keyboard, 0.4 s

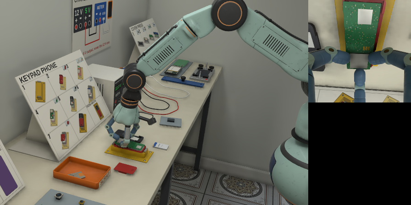R -59 616 1130, -12 99 8, -70 -2 -71, 26, tips 0 -24 133, 19 12 134, -14 8 131. Base. Camera 654, 3 38 93, 100 -9 0

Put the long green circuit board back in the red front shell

> d1 f3 l1 x14
